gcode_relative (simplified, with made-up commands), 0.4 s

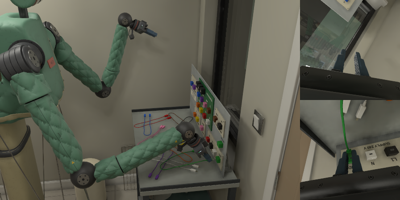R 893 -285 86, 59 0 -81, 0 100 0, 11. L 713 424 541, 88 2 -48, -20 92 -34, 24. Base. Camera 501 -1434 983, 8 90 -44, 99 -10 -2

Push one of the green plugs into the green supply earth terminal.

T1 G91 G1 X9.6 Y-1.8 Z-0.3 A0.0 B0.5 C0.0 S0.0
